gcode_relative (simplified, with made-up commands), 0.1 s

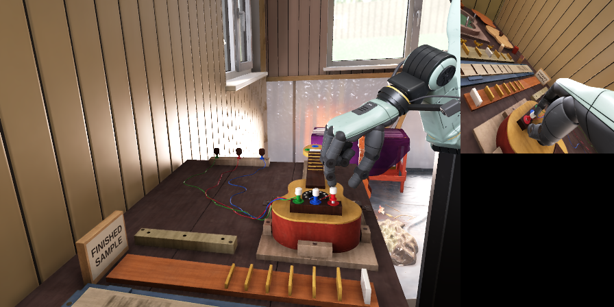R 507 17 150, 13 -13 -98, 91 -37 17, 13, tips 19 34 148, 21 80 150, 8 52 89, -13 49 80. Base. Camera 1000 447 397, -47 -84 -28, -87 50 -5

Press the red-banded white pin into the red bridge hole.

G91 G1 X-1.2 Y-0.1 Z-2.7 A0.0 B0.0 C0.0 S13.3
